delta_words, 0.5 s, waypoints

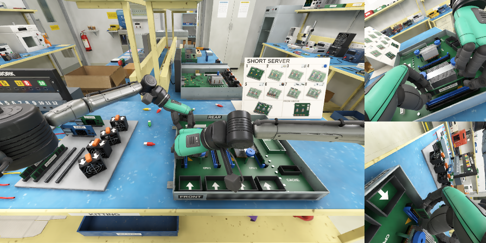R 14 366 293, 0 88 48, -100 1 0, 14, tips 15 32 125, 24 62 126, 7 62 126, -10 40 66, -21 39 59. L 12 360 397, 18 95 -25, -98 17 -5, 0, tips 15 -40 124, 24 -53 126, 6 -54 125, -10 -43 56, -22 -42 51. Base. Camera 431, 0 62 79, 100 0 0

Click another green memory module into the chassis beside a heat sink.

R right 0 close 14t501512498i499492499m499492498r500500500l500500500 L right 0 open 1t503476488i496514494m499512494r500499500l501501501 B500500500
